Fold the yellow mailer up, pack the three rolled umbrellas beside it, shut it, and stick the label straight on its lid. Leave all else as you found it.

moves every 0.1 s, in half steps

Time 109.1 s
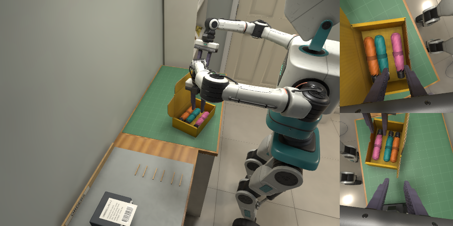C541 R545655528485595473416502555040e628603561 L537679470508600498583492445042e537596401

L435428418513500500500e494468385
L430434412513500500500e503480380
L424438419517500498500e510488394
L411444437521498492500e512498420
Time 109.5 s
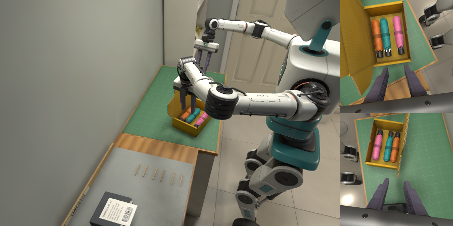C541 R545655528485595473416502555040e628603561 L521664452509599511583499444042e537591375

L399452463523498488500e505512462
L400466492525500483500e496518506
L405478511526500480500e491520540
L419484516522500485500
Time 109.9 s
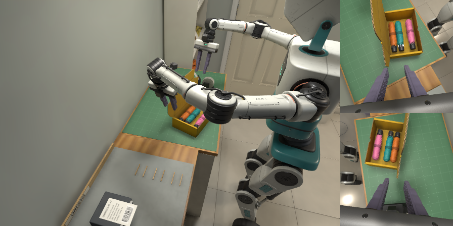C541 R545655528485595473416502555040e628603561 L499657450522593530583498445042e537595374

L438488515515500490500
L467494510509500496500
hold
hold
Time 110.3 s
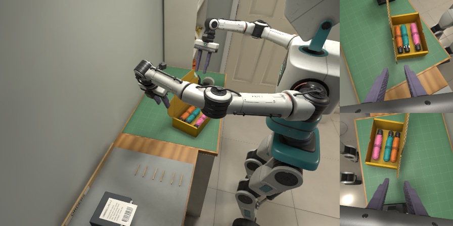C541 R545655528485595473416502555040e628603561 L493655451526590536583498444042e536597383

hold
R495526494 L507524510501498502497
R491552487501498502500 L516550519501496502500
R489564483502498504500 L522562522501496502500
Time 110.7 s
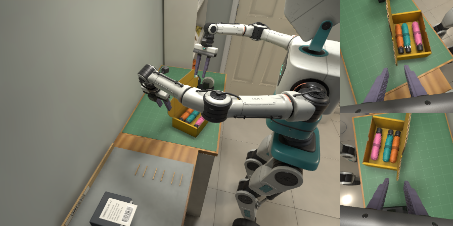C541 R544662526484595474416501554040e628606561 L495663454524590536584499446042e536600381

R488564484502498504500 L523560524502496504500
R488556486502498504500 L519552520e502520490
R492544488 L514542515503498501500e503512492
R496524493501500502500 L509522509
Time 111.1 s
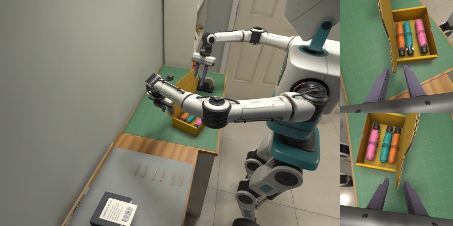C541 R542673523483595474415499553040e626611559 L499672458522590538585502448039e536604378

L504508503
L500500500
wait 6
R500500500500500500493 L500500500500500500493
hold
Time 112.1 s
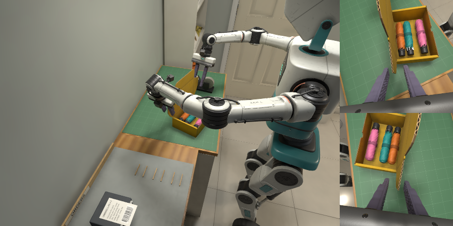C541 R542673523482595475415498553040e627612559 L499673458522590538585502448039e536604378

hold
R500500500500500500493
hold
R500500500500500500493 L500500500500500500493
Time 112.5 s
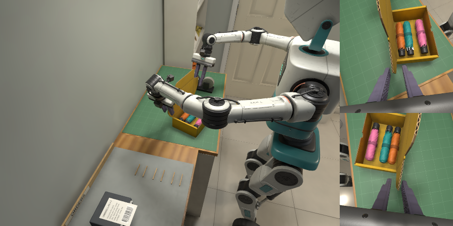C541 R542673523482595475415498553027e627612559 L499673458522590538585502448032e536604378

hold
R500500500500500500493 L500500500500500500493
hold
R500500500500500500495 L500500500500500500493
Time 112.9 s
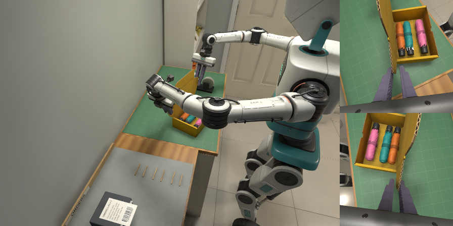C541 R542673523482595475415498553013e627612559 L499673458522590538585502448018e536604378

hold
R500500500500500500497 L500500500500500500496
hold
L500500500500500500497
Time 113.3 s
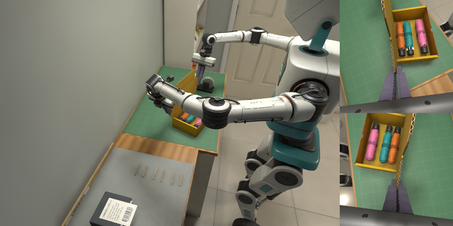C541 R542673523482595475415498553003e627612559 L499673458522590538585502448004e536604378

hold
R500500500500500500497
R503500496500510500500 L502500499500494500500
R510500493500528500500 L507500496501482502500
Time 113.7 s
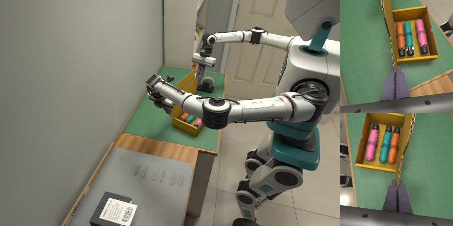C541 R542673523481595475417499556002e627612560 L500673458521590539586501449002e536604378

R513500487500544500504 L513502494501468502504
R518500482500554500500e520492513 L519502493500452500500
R517500476498562501500e513490509 L526502494500438500500
R515500472498568501500 L530502494500430500500
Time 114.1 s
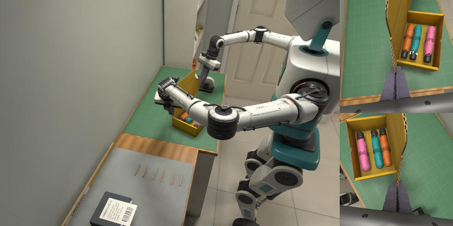C541 R546673519471595485446497584003e632611563 L504674457505589545598503483002e539602363

R512500470497570499500 L531502500499430498500e514474462
R507500470497568499500 L531500505501434497500e507474483
R504500471497566499500 L529502508501434497500e501478502
R501500470497564499500 L529502513501434497500e495498512
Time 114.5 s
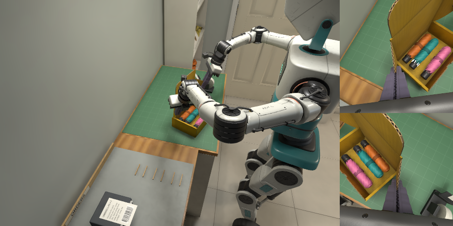C541 R548674513466594500496498600003e628611561 L510674457482589542594502535002e541597358

R496500470497564499500 L525502514502436499500e489512528
R492500470497564499500 L522502518502438499500e485504541
R491500473498562501500 L521502519504440498500
R491500478498552501500 L515502517502448499500
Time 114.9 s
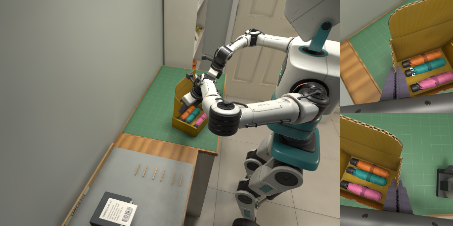C541 R547674507469594515544500590003e617612552 L515674461464588531566501575002e539598366

R494500483501540502500 L511504513503460501500
R502506486506520513500 L511510504508478512500
R510514488515506522500 L513516494515494522500
R517520489521500530500e501514497 L516524488520500530500
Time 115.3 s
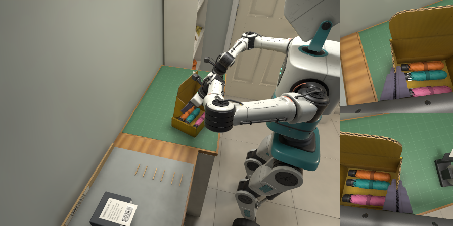C541 R547675504464589526560501580003e613614548 L518675462451582530551499586002e538602370

R517524489524498535500e495516489 L515528486521500534500
R517528489525500537500 L516530488522500536500
R515528490524500535500 L514530488521500534500
R512526492520500530500 L510528493517498530500e508558503
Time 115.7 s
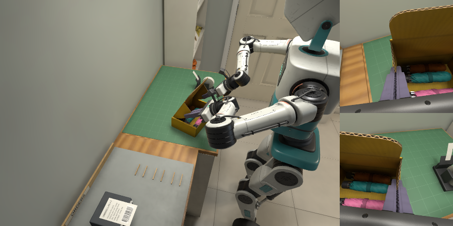C541 R551681501441569541559502581003e611620544 L522681459431558544552497585002e540616365

R506520495516500523500 L506522495513498522500e507542510
R503510496508500512500 L504512498506500513500
R501502497
hold
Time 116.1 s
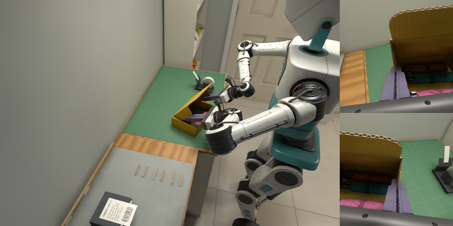C541 R551684501434559546559503581003e610624541 L523684458425547547552497585002e541622366

hold
R499500498500500500540
hold
hold
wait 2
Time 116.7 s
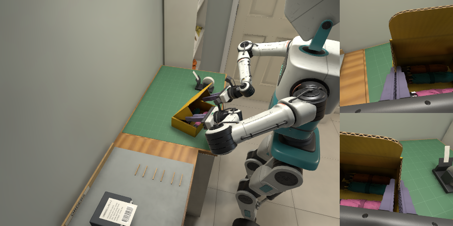C541 R551684501434559547559503581011e610625540 L523684458425547547552497585002e541622366

hold
R501500502
hold
R508500498498500496500
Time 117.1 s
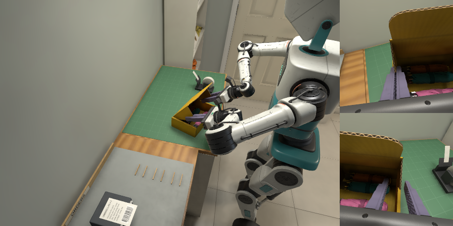C541 R552684500434559546559503581043e610625540 L523684458425547547552497585002e541622366

R530502485493496486500
R554500482488492475500
R564486513480494465500e538468555
R559468542478492460500e562444581
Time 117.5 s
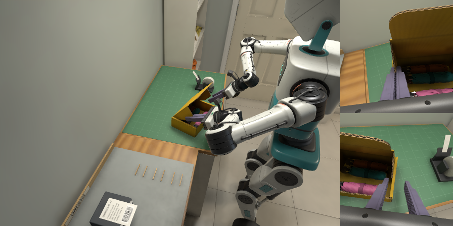C541 R563682501447577536555500583043e614622547 L523684458425547547552497585002e541622366

R537450547485478461500
R513440536491460464500
R492436520496448469500
R479440511500442473500
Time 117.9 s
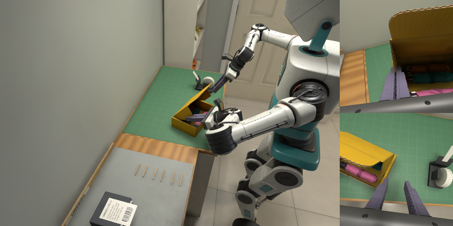C541 R566670507459590518531495595043e629607561 L523684458425547547552497585002e541622366

R477442507502440477500
R477442507502440477500
R475446504503440474500
R472454498504440476500
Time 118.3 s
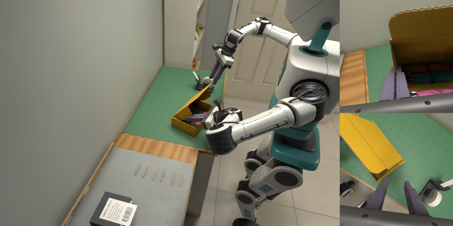C541 R560656508474597501478493597043e630598562 L523684458425547547552497585002e541622366

R467462487502440477500
R460470478502440477500e440476456
R451480469502440477500
R446488462502440477500
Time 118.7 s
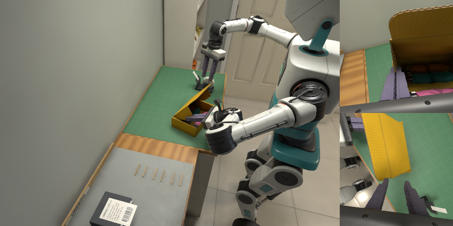C541 R550650503494600494436501577043e617593552 L523684458425547547552497585002e541621366

R440492452503444479500
R438496442503454483500
R445504434503472492500
R462514436502490499500
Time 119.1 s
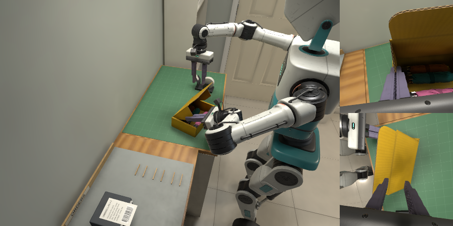C541 R538650489508600495417509555043e599593530 L523684458425547547552497585002e541622366

R497526453
R525532470e504510513
R530534483
R521536489
